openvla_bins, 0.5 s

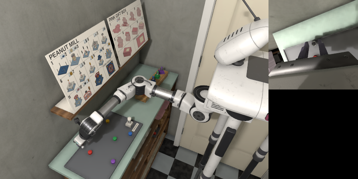R -296 298 1144, -35 56 75, 54 -53 65, 32. Base. Camera 1015, 1 -77 -64

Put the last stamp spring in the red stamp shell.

128 140 138 128 128 128 73 128 128 128
